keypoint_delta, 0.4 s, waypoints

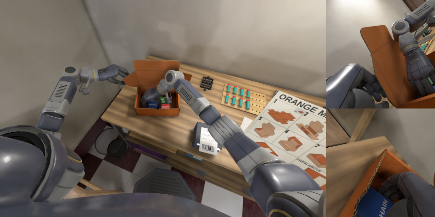R -62 611 408, 0 100 0, -100 0 2, 64, tips 16 7 124, 21 86 125, 4 85 125, -13 87 122, -27 89 109. L -192 487 482, 58 79 20, -75 62 -25, 5, tips 15 -37 124, 21 -57 125, 4 -57 125, -12 -58 122, -28 -59 109. Base. Head 9 57. Camera 628, 0 84 54, 100 0 0

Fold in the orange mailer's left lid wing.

R501505500505499500496500501t499500500i499500500m500502501r500500500l500500500 L535505461501496516504488522t500500500i501500500m500500500l500499500 B500500500 E500500
